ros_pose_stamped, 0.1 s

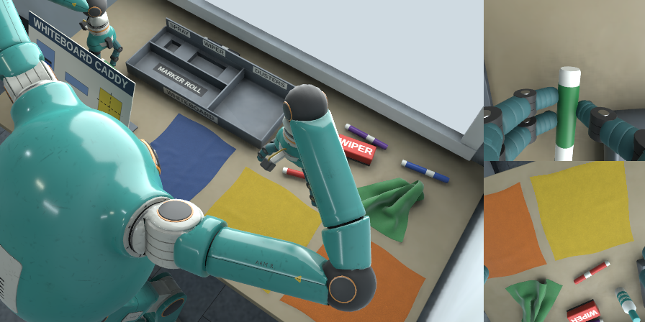R 337 -281 334, 0 1 -100, 0 100 1, 126, tips 0 -75 146, 12 74 147, -12 74 147. L 330 455 50, -3 -1 -100, 99 10 -3, 13, tips 0 18 145, 12 -12 146, -12 -12 146. Base. Camera -117 -605 1264, 37 38 -85, 75 -66 3
right_pose: {position: {x: 0.3371, y: -0.2806, z: 0.3342}, orientation: {x: 0.000, y: -1.000, z: -0.004, w: 0.000}}
right_gripper: {position: 0.1261}
right_thumb: {thumb_x: 0.0000, thumb_y: -0.0749, thumb_z: 0.1456}
right_index: {index_x: 0.0115, index_y: 0.0736, index_z: 0.1467}
right_middle: {middle_x: -0.0115, middle_y: 0.0736, middle_z: 0.1467}
left_pose: {position: {x: 0.3301, y: 0.4552, z: 0.0495}, orientation: {x: -0.672, y: -0.740, z: 0.012, w: 0.008}}
left_gripper: {position: 0.0129}
left_thumb: {thumb_x: 0.0000, thumb_y: 0.0176, thumb_z: 0.1450}
left_index: {index_x: 0.0115, index_y: -0.0123, index_z: 0.1463}
left_middle: {middle_x: -0.0115, middle_y: -0.0125, middle_z: 0.1463}
base: {forward: 0.0000, left: 0.0000, turn_left: 0.000}

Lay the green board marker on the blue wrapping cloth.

right_pose: {position: {x: 0.3371, y: -0.2806, z: 0.3340}, orientation: {x: 0.000, y: -1.000, z: -0.004, w: 0.000}}
left_pose: {position: {x: 0.3323, y: 0.4528, z: 0.0855}, orientation: {x: -0.672, y: -0.740, z: 0.014, w: 0.008}}
left_gripper: {position: 0.0003}
left_thumb: {thumb_x: 0.0000, thumb_y: 0.0048, thumb_z: 0.1401}
left_index: {index_x: 0.0115, index_y: -0.0037, index_z: 0.1428}
left_middle: {middle_x: -0.0115, middle_y: -0.0040, middle_z: 0.1428}
base: {forward: 0.0001, left: 0.0000, turn_left: 0.000}
